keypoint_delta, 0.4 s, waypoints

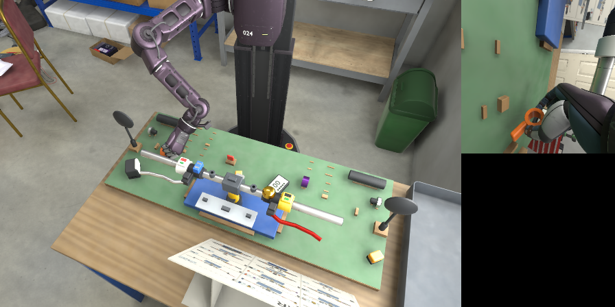R -263 828 625, -74 66 14, -7 13 -99, 19, tips 13 17 104, 12 60 105, 5 38 53, -8 34 48, -18 34 43. Base. Camera 1725, -4 80 59, 100 5 0

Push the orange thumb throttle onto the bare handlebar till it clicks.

R501505501495498483498495511t502525493i504477492m500500500r500500500l501499501 B500500500
